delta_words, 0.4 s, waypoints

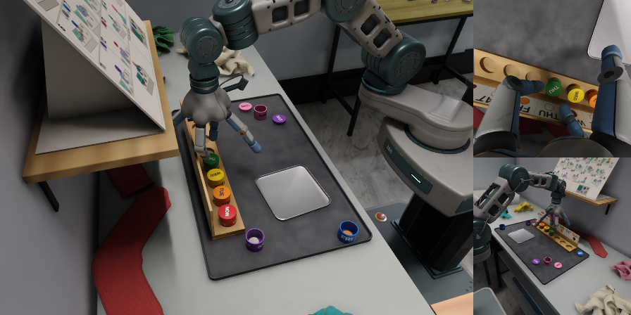R -71 553 632, 0 100 -1, -21 -1 -98, 47, tips 0 -33 157, 114 0 146, 0 33 157, -112 0 148. Base. Camera 650, -1 69 73, 100 1 0

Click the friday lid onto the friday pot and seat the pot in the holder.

R left 20 up 40 away 50 cw 14 open 3t500499501i509500493m500501500r489500491 B500500500
